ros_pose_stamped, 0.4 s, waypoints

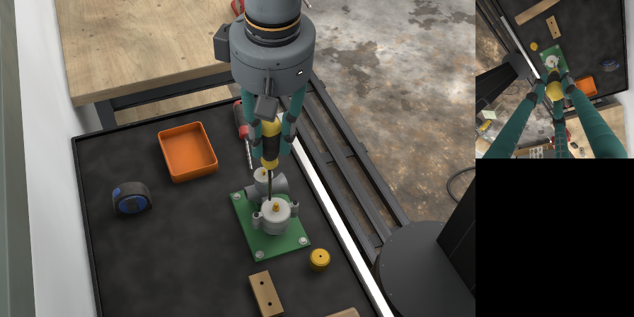R 670 30 1236, -2 0 -100, 95 31 -2, 31. Base. Camera 850 456 1775, -18 -60 -78, -95 32 -2
pose: {position: {x: 0.6698, y: 0.0299, z: 1.2360}, orientation: {x: -0.589, y: -0.808, z: 0.006, w: 0.007}}
gripper: {position: 0.0310}
base: {forward: 0.0000, left: 0.0000, turn_left: 0.000}

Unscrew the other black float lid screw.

pose: {position: {x: 0.6834, y: 0.0296, z: 1.2320}, orientation: {x: -0.889, y: -0.457, z: 0.009, w: 0.001}}
gripper: {position: 0.0009}
